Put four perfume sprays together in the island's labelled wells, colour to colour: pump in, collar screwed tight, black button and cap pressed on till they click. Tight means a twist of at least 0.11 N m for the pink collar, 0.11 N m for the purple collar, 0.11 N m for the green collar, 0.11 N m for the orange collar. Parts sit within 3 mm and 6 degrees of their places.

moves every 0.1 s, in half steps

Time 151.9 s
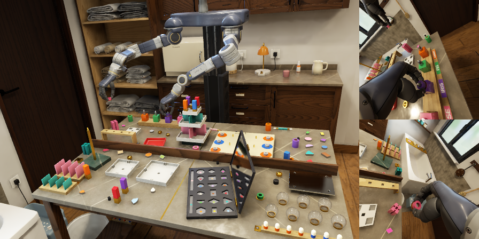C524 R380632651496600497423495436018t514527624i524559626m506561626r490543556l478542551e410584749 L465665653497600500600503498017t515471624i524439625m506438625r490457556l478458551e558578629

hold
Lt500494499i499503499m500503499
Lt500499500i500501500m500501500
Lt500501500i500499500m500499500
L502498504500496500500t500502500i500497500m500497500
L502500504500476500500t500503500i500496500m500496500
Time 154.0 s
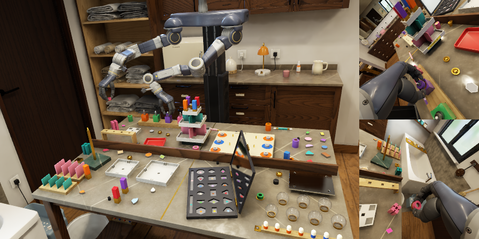C524 R379632651497600497423495436018t514527624i524559626m506561626r490543556l478542551e410584748 L464665653503600499415503552026t515474624i524433625m507433625r490459566l478461559e516602669

L504498498500442500500t500496500i500504500m500505500
L506498499500466500500i500504500m500505500
Lt500496500i500504500m499500500
Lt500501500i500504500
L506498499500508500500i500504500
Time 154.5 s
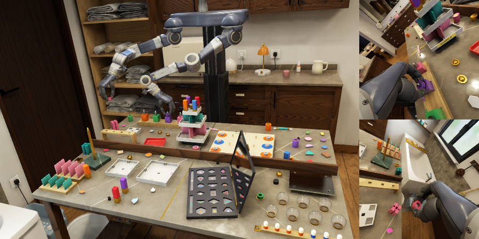C524 R380632651496600497423495436018t514527624i524559626m506561626r490543556l478542551e410584748 L464665653503600500404503528021t515472624i524438625m506435625r490459566l478461559e510596675

L504498500500530500500t500498500i500501500m500501500
L504498500500552500500t501492498i499502499m500504499r500500499l501500499
L505500502500564500500t501490498i499502499r500500497l501499497e544532455
L505500502498578501500m500504498
L505500502500596500500t500492498i500504499m500505498r500500497
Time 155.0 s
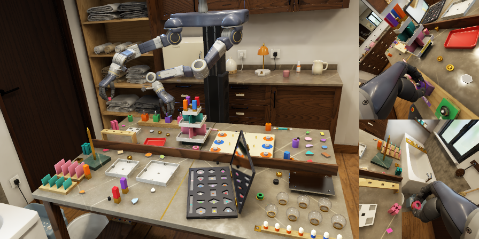C524 R380632651497600497423496436018t514527624i524559626m506561626r490543556l478542551e410584749 L465665652503600498428503570018t516470624i523439625m506436625r490459563l479460557e520604664

L503498503500606500500t500490497i499505498m500506497r500500497l500500498e571522437
L503498503501608502500t499488497i499506498m500507498l500500498
L503498503500608500500t499487496i499506498m500508497r500500497l500499498e580500433
L503498503500608500500t500485496i499506498m500509497r500500497l501499498
L503498501500608500500i499506498l500499498e588480436
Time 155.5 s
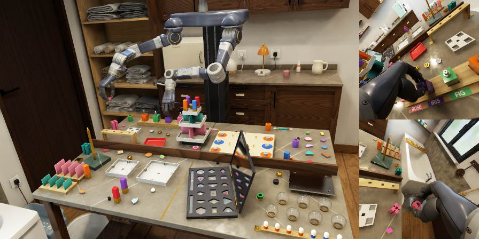C524 R380632651496600497423495436018t514527624i524559626m506561626r490543556l478542551e410584749 L465665653500600497531502595016t515469624i523440625m506436625r490459559l479459554e541607647

L503498501501608502500r500499497l500499498e589468438
L503498501501608502500t500485495l500500498
L503500501501608502500e570444451
L502500499501596502500
L503498497501576502500r499499499l500499499
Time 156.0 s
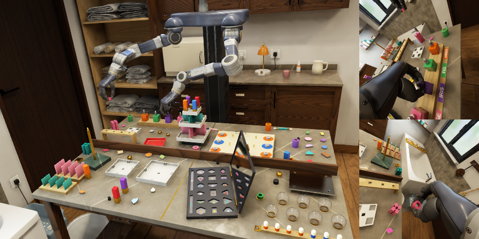C524 R380632651496600497423495436018t514527624i524559626m506561626r490543556l478542551e410584749 L465665653498600498594502535016t516469624i523440625m506436625r490459557l478459551e561594633

L501498497502564499500e493422475
L498498496500552500500e474416481
L498498494501528502500
hold
Lt499486495m500509496r500499500
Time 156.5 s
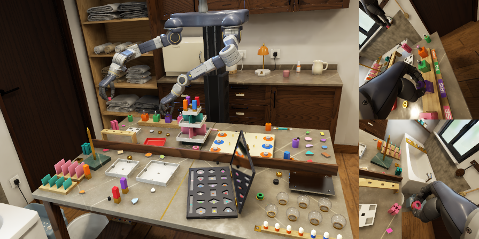C524 R380632651497600497423495436018t514527624i524559626m506561626r490543556l478542551e410584749 L465665653498600499600502498016t516469624i523440625m506436625r490458556l478458551e559580629

hold
Lt499491498i500504499m500506498
Lt500498500i500501500m500501500r500501500
Lt500501500i500499500m500499500
L503498501t500502500i500497500m500497500
L503500503500494500500t500503500i500496500m500496500
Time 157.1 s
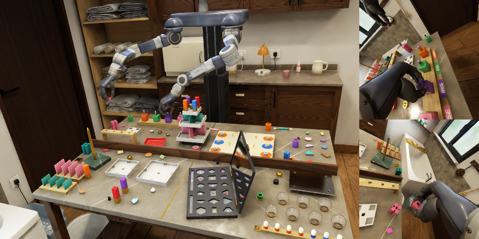C524 R380632651496600497423495436018t514527624i524559626m506561626r490543556l478542551e410584749 L465665653498600500600502498019t515471624i524439625m506435625r490458556l478458551e559580629

L503500503500470500500t500505500i500493500m500495500r500500501l500500501
L502500504500448500500i500493500r500500503l500502504
L501498502498438501500r500501503l500501503
L502498499498424501500r500501507l500501504e483570531
L500498500500404500500
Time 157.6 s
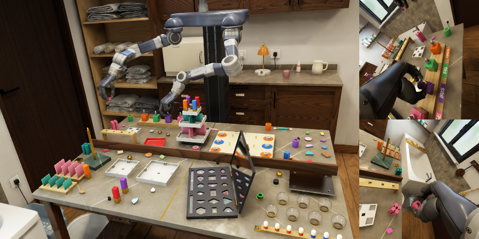C524 R380632651496600497423495436018t514527624i524559626m506561626r490543556l478542551e410584749 L465665653498600499593502538031t515476624i524431625m506429625r490459559l478459554e560597634

L498498501500394500500i500499501l501502504e428556550
L501498502498392501500r500500502
L501498502497390499500r500500502l501501503e407528562
L503500503499390498500
L502500504499392498500e407504568
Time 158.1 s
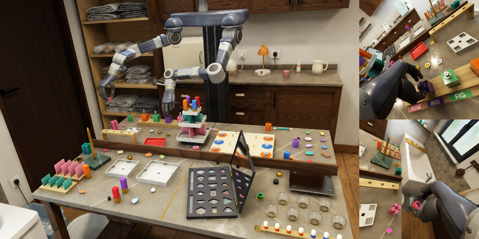C524 R379632651496600497423495436018t514527624i524559626m506561626r490543556l478542551e410584749 L464665652500600497508503600032t515476624i524430626m506429625r490459565l479461559e539608649

L503500503500392500500l500500501
L500498500500392500500
L502498499500392500500i500503500m500502500
L503498503500406500500t500496501i500507500m500505500
L503498503500424500500m500505500
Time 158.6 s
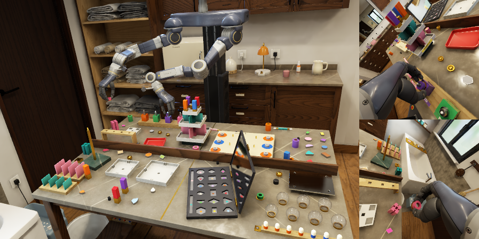C524 R380632651496600497423495436018t514527624i524559626m506561626r490543556l478542551e410584748 L464665652502600499426503567030t515476624i524431626m506430625r490459566l478461560e518604667

L504498498500436500500i500507500m500505500
L504498498500446500500t500494500i500507500m500505500
L506498499500470500500t500494500i500507500m500506500
L507498501500490500500t500498499i500503499m500501499
L506500499t501491497i499504498m500504498r500500499l501500499
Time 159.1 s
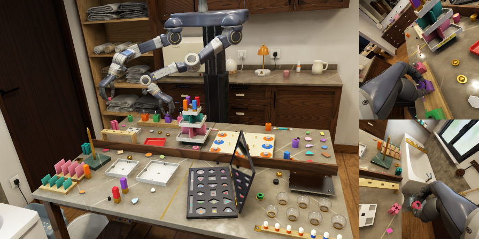C524 R380632651496600497423495436018t514527624i524559626m506561626r490543556l478542551e410584748 L465665653503600500404503527018t515472625i524441626m506436626r490459566l478461560e510596675

L504500500501510502500t502484495i498506497m500506497r500500497l501500497
L504498500501534502500t502480494i498508497m500509497e527526467
L506498499498554501500t502482494r500500497
L505500502498562501500m499510496r500500497l501499497
L504500500500576500500i498509497
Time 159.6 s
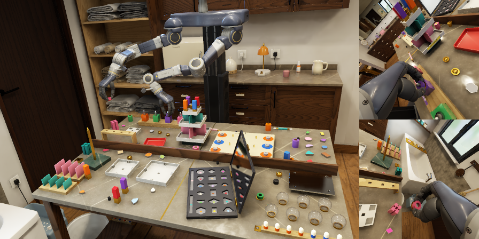C524 R380632651496600497423495436018t514527624i524559626m506561626r490543556l478542551e410584748 L465665652502600499418503558016t516469624i524441625m507436626r490460562l479461556e517603668

L503498501500594500500t501484495r500500497e560528446
L503498503500604500500r500499497l500500498
L503498503500608500500e577514435
L503498503500608500500t500484495r500499497l500500498
L503498503500608500500e587492433
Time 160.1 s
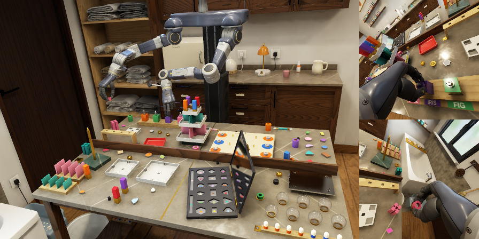C524 R380632651497600497423495436018t514527624i524559626m506561626r490543556l478542551e410584749 L465665652501600497501503600015t516469624i523441625m506437625r490459558l479460553e537608651

L503500503501610502500
L503498503501610502500t499484495r500499499l500499499e591470437
L503498501500608500500
L504498498500608500500e569442449
L502498499501594502500e547432456
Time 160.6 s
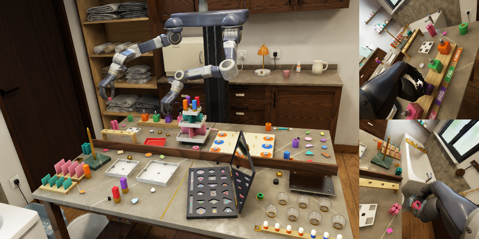C524 R380632651496600497423495436018t514527624i524559626m506561626r490543556l478542551e410584749 L465665653499600498581502559015t516469624i523441625m506437625r490458557l479459551e559599635

L502498499501574502500
L502500499503564501500e495424474
L500498496503554501500
L499496494501528502500
hold
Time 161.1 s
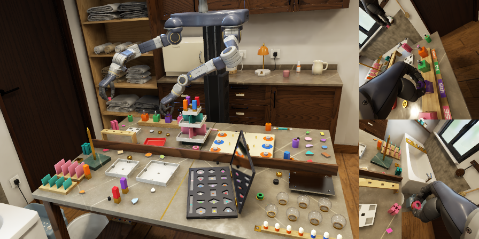C524 R379632651496600497423495436018t514527624i524559626m506561626r490543556l478542551e410584749 L465665653497600499600503498015t516469624i523441625m506437625r490458556l479459551e560582629

Lt498484495i499508497r499499499l500499500
L500498500500500500500
hold
hold
Lt499489497i499505499m500506498
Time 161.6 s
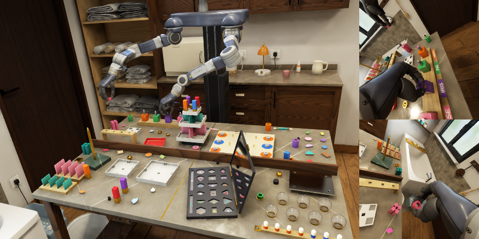C524 R380632651496600497423495436018t514527624i524559626m506561626r490543556l478542551e410584749 L465665653497600499600503498015t515469624i524442625m506436625r490457556l478458551e560582629

Lt500498500i500501500m500502500
Lt500501500i500499500m500499500
L503500501500496500500t500502500i500498500m500498500
L503502503500476500500t500503499i500496499m500496499
L503500503500452500500t500505500i500493500m500495500r500501501l500501501
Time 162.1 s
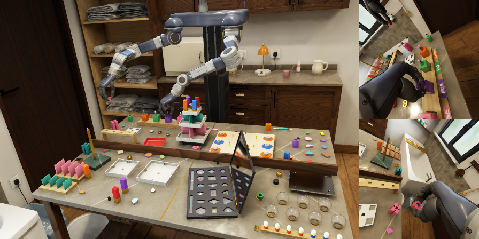C524 R380632651496600497423495436018t514527624i524559626m506561626r490543556l478542551e410584749 L465666653498600499600502506020t515472624i524439625m506434626r490457556l478458551e561585630

L503498501500438500500t500506500i500490500m500495500r500502504l501502503e505570522
L502498499498426501500t500504500i500493500m500497500r500501503l501503504
L498498501498408501500m501499500r500501506l501501505e459568541
L498498501500396500500
L501498502500392500500r500500504l500500502e415544556
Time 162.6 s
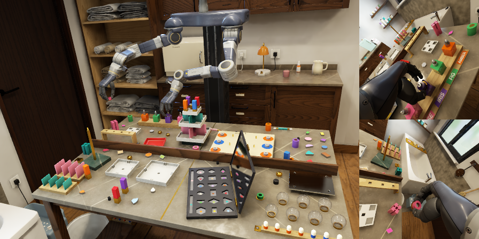C524 R380631651496600497423495436018t514527624i524559626m506561626r490543556l478542551e410584749 L464665652498600498568502574032t515477624i524430625m506429626r490459562l479460556e555604639

L503500501499390498500r500500502l500500502
L501500502497390499500r500500502e404518565
L502500504499392498500l500500502
L501498502500392500500r500500502e412494568
L503500501500390500500r500501501l501500501
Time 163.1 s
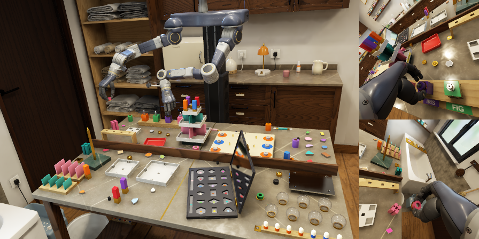C524 R379632651496600497423495436018t514527624i524559626m506561626r490543556l478542551e410584748 L464665652501600498481502598032t515477624i524430625m507429626r490459565l478461559e531608656

L503498501500392500500r500501501
L503498503500404500500t500496501i500504501m500506500
L504498500500422500500
L504498500500434500500t500496500i500504500m500506499
L504500500500442500500t500494500i499507500m500506500
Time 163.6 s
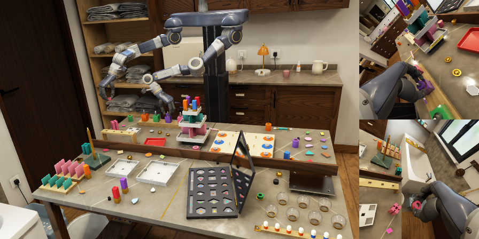C524 R380632651496600497423495436018t514527624i524559626m506561626r490543556l478542551e410584748 L464665653503600500409503542024t515474625i524434626m507435626r490460566l479461559e514600672

L504498500500464500500t500494500m500506500
L506498499500486500500t501500500i500506500m499500500
Li500507500m500500499
L506498499500506500500t501491498i500504499m500505498r500500499
L504498500500528500500t501484496i499505498m500508498r500500497l500500497
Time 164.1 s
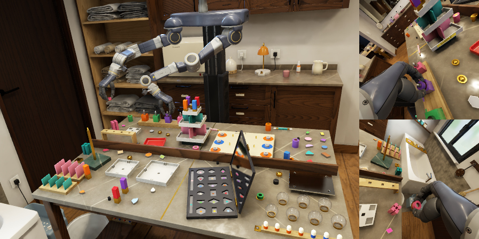C524 R380632651496600497423495436018t514527624i524559626m506561626r490543556l478542551e410584748 L465665653503600500404503528019t515473625i524440626m506437625r490460566l479461559e510596675

L504500500500550500500t501486497i499503498m500506498e540538461
L504500500501560502500t501486496i499505498m499508497r500500497l501500497
L504500500501570502500t501485496i498507497m499510496r500500497l501499498
L503498501498588501500l501499498e559530449
L503498503498602501500t501484495i498508497m500511496r500500497l500500498
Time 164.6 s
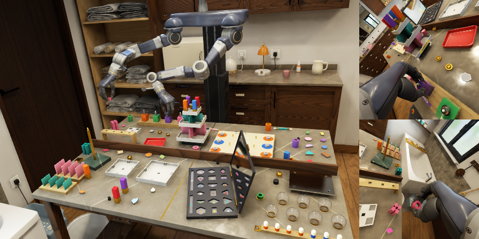C524 R380632651497600497423495436018t514527624i524559626m506561626r490543556l478542551e410584748 L465665652502600498438503579017t515470625i524439625m506437626r490460561l479460555e523606663

L503498503500608500500t501482494i499509497m500511495r500500497l500500498e575518436
L503498503500608500500l500500498
L503500503500608500500r500499497l500499498e585498435
L503500503501608502500l500499498
L503498503501608502500e591476437
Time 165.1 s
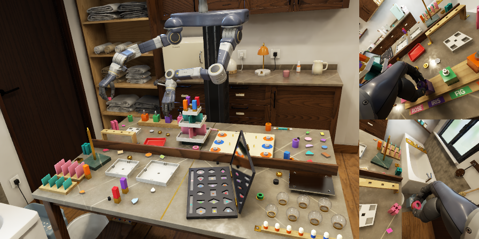C524 R380632651496600497423495436018t514527624i524559626m506561626r490543556l478542551e410584748 L465666652500600497535503594017t515470624i524440625m506437626r490459557l478459552e546608646

L503498503500610500500
L503498503500610500500r500499499l500499499e575448446
L503498501503600501500
L502498499503580501500e526430463
L502498499503566501500m500512495r499498499
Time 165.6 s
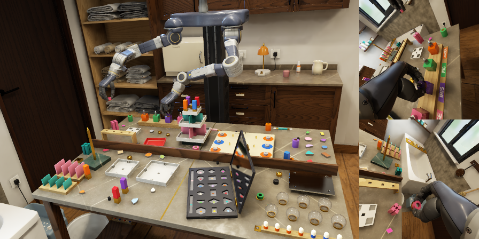C524 R380632651496600497423495436018t514527624i524559626m506561626r490543556l478542551e410584749 L465666653498600498596502526017t515470624i524440625m506437626r490459556l478458551e562594632

L502498499502558499500
L499498498501536502500e481442486
L499498498501512502500
hold
L501498502500500500500
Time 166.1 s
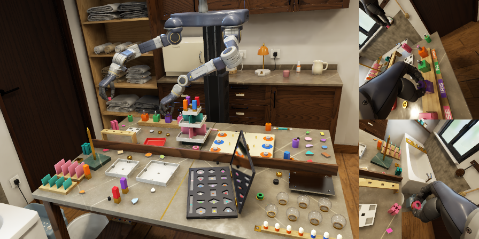C524 R380632651496600497423495436018t514527624i524559626m506561626r490543556l478542551e410584749 L465666653497600499600503498017t515470624i524440625m507437626r489457556l478458551e560583629

Lt500486496i498506498m499510496
Lt500495499i499502500m500504499
Lt500501500i500499500m500499500
L503498501t501502500i501498500m500498500
L503498501500498500500t500503500i500497500m500496500
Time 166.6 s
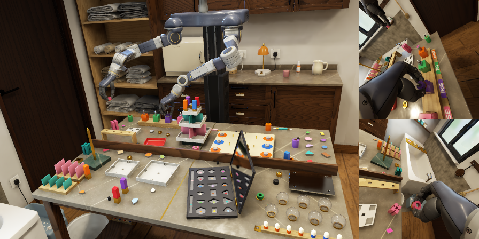C524 R380632651496600497423495436018t514527624i524559626m506561626r490543556l478542551e410584749 L465666653497600499600503498020t515472625i524438626m507435626r489457556l478458551e560583629

L503500503500476500500t500504500i500496500m500496500
L503500503500452500500t500506500i500492500m500494500r500501502l500501501
L503498501500438500500t500504500i500494500m500496500r500502506l501502505
L502498499500424500500t500501500r500501505l501503505e485570532
L500498500500408500500r501503505l501502505
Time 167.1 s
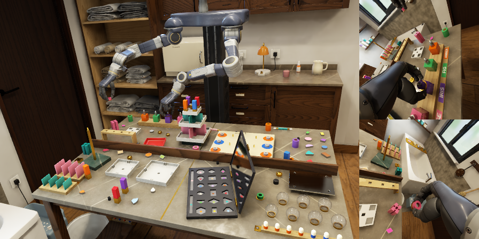C524 R380632651496600497423495436018t514527624i524559626m506561626r490543556l478542551e410584749 L465666653498600499591502542033t515477625i524430626m507429626r490459560l478460555e562598634

L498498501498396501500r501502504l500500503e432558549
L500500500497390499500l500500503
L500500500499390498500r500500502e404528560
L503500503499392498500r499499502l501500502
L503498503499392498500e406504566
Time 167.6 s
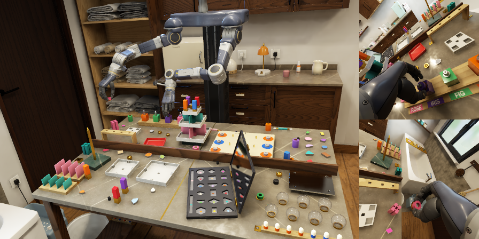C524 R379632651496600497423495436018t514527624i524559626m506561626r490543556l478542551e410584749 L464665652500600498522502597032t515477625i524430626m507429626r491461564l478461559e540609650

L503500503500390500500
L500498500500390500500
L500498500500392500500e417468566
L503498501500404500500
L504498500500422500500
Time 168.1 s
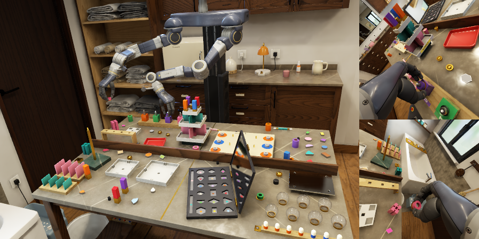C524 R379632651496600497423495436018t514527624i524559626m506561626r490543556l478542551e410584748 L464665652502600499423502564032t515477625i524430626m507429626r490460566l479460560e519604667

L506500499500436500500
L504498500500444500500t500496500i500505500m500505500
L504498500500462500500t500494500i500506500m500507500
Li499507500
Lt500495500i499507500m499507499
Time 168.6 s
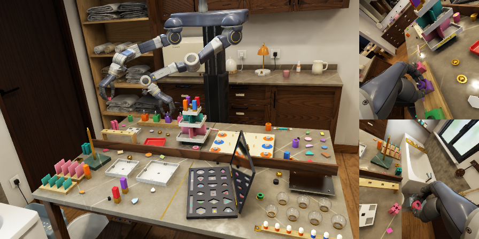C524 R380632651496600497423495436018t514527624i524559626m506561626r490543556l478542551e410584748 L464666653503600500404503527022t515472625i524436626m507435626r490460566l479460560e509596676

Lt500495500i500507500m500501499
Lt500498499i500502499m500503499
L505498502500504500500t501489497i499504498m500506498r500500499l500500499
L505498502500524500500t502482494i498507497m499510496r500500497l500500497
L504498500500546500500t502479493i498509496m499511495
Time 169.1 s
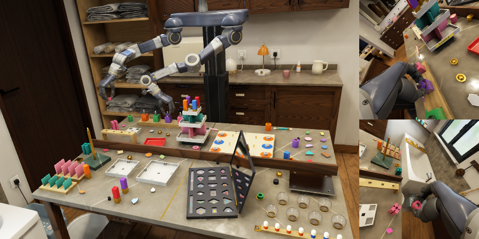C524 R380632651497600497423495436018t514527624i524559626m506561626r490543556l478542551e410584748 L464666653503600500406503534018t515470624i524439625m506436626r490460565l479460559e511598674

L504500500501560502500i499510496m499512495r500500497
L504498500499572503500t501484495i499509497m500511496r500500497l501499498e550536455
L505498502498584501500t500487496i499507498m500510496l501499498
L504498505500590500500t500485496i498507498m500511496r500500497l501499498
L502500504500592500500t501483495i498509498r500499497l500500498e562518446
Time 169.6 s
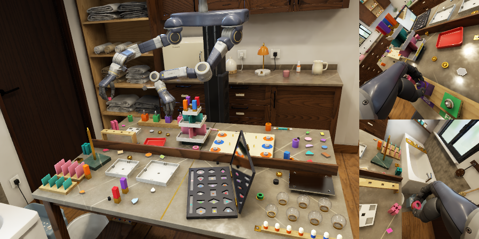C524 R380632651496600497423495436018t514527624i524559626m506561626r490543556l478542551e410584749 L465666652502600498451503587016t516469624i524439625m506437626r490460560l479459555e526608661

L503498501500590500500t501481494i498510497m500511496l500500498
L503498503500590500500r500499498l500500498
L503498503501590502500r500499498l500499498e572496445
L503498503501588502500
L503498503500556500500
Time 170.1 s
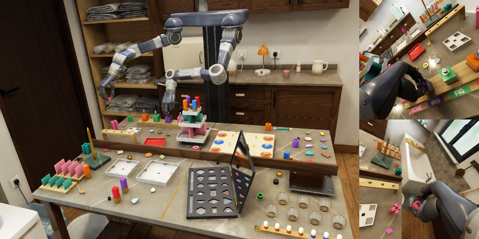C524 R380632651497600497423495436018t514527624i524559626m506561626r490543556l478542551e410584749 L465666653500600497526503597016t516470624i524440625m506437626r490459557l478459552e546609646

L503498501500520500500t499480493r500499499l500500499
hold
Lt496481493m500509496r500498499
hold
hold
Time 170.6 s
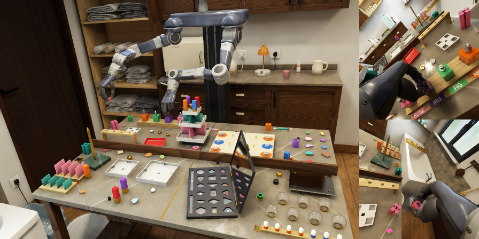C524 R379632651497600497423495436018t514527624i524559626m506561626r490543556l478542551e410584749 L465666653500600497542502591016t517470624i524440625m506438626r490457556l478459551e548609645

hold
L504498498
Rt503514497i499495499
hold
Lt496481494i499509497
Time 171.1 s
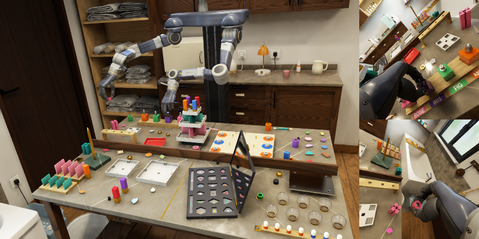C524 R380632651496600497423495436017t516528624i524560626m506560625r490543556l478542551e410584749 L465666653500600498542502591016t517470624i524440625m506438626r490457556l478459551e548609645

Rt501513496i499493497
L504498500500512500500
L504500500500534500500e526488480
Rt500515496 L504500500498538501500
L504498500498522501500t495481493i498508497
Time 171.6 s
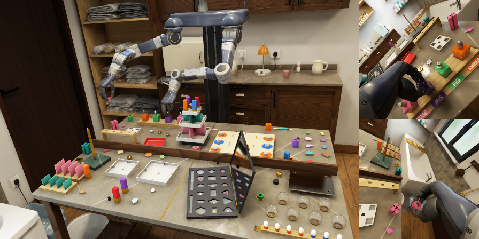C524 R379632651497600497423495436017t516527624i524559626m506559625r490543556l478542551e410584749 L465666653499600498555502584016t517470624i524440625m506437626r490457556l478459551e552607642

L503498501500508500500
Rt501516496
hold
Ri499493498 L504498500501510502500
Rt501517495m500492496 L504498498501532502500
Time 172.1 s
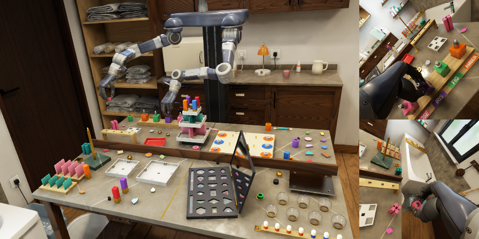C524 R379632651497600497423495436017t515528624i524559625m506560625r490543556l478542551e410584749 L465666653499600498562503578016t516470624i524440625m506437626r490457556l478459551e554607641

L504498498500540500500e528480479
Ri498492497m500491496 L504498500500524500500
Rt501518495
hold
hold
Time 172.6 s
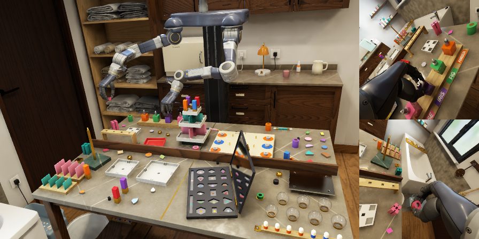C524 R380632651496600497423495436017t515528624i524559625m507560625r490543556l478542551e410584749 L465666653499600498575502566016t515470624i524439625m506438625r490457556l478459551e558604639

L503498501498534501500
L503498501498562501500e533462471
L504498498501546502500
Lt494481494
L502498499500504500500
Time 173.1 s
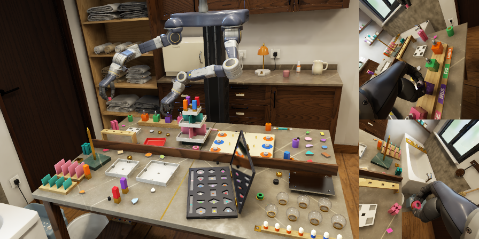C524 R380632651496600497423495436017t515528624i524559625m507560625r490543556l478542551e410584749 L465666653497600499591503542016t517469624i524440625m506438625r490457556l478459551e562599635

hold
L502498499500504500500
L502500499500524500500
L504500498500542500500t492481493
L504498498501532502500e502464484
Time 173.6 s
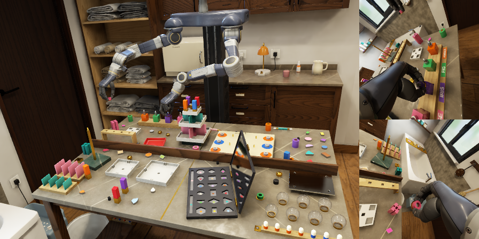C524 R380632651496600497423495436017t514528624i524559625m507560625r490543556l478542551e410584749 L465666653498600499596502526015t517469624i524441625m506438625r490457556l478459551e563595633

hold
hold
hold
Lt495491497i499504499m500505498
Lt501500500i500499500m500501500
Lt500502500i500498500m500498500
